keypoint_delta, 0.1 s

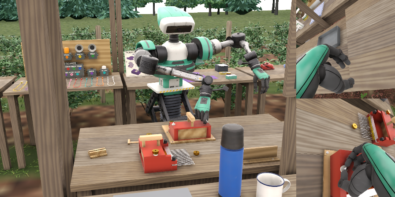R 289 590 1544, 4 99 11, -37 11 -92, 5, tips 18 32 107, 19 60 108, 6 44 65, -10 42 57, -22 41 52. L 663 497 1822, 1 100 1, -44 0 90, 32, tips 15 -23 124, 24 -70 126, 6 -70 125, -10 -40 66, -21 -39 59. Base. Camera 1505, -1 28 96, 100 3 0

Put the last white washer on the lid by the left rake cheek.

R500498500502500504499501495t500497500i500503500m500500500r500500500l500500500 L500500500502500496498500504t500501500i500499499m500499500r500500500l500500500 B500500500
